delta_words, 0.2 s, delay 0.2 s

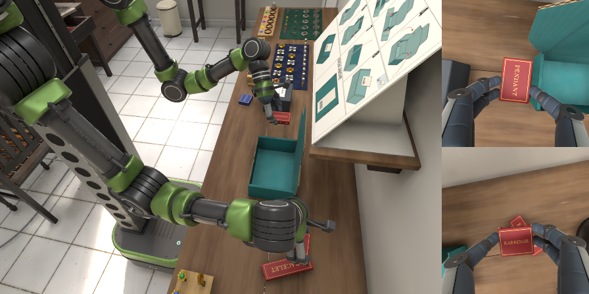R 141 653 240, 30 95 -10, -31 0 -95, 50, tips 0 -33 145, 12 34 146, -12 34 146. L 137 656 702, 35 93 -8, -23 1 -97, 44, tips 0 30 145, 12 -31 147, -12 -31 146. Base. Camera 1581, -7 76 65, 100 9 0

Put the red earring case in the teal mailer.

R left 62 down 2 away 55 ccw 3 tipright 2 close 14t500512497i500488498m500489498 L left 10 down 18 near 124 tipleft 2 close 14t500488497i500512498m500511498 B500500500
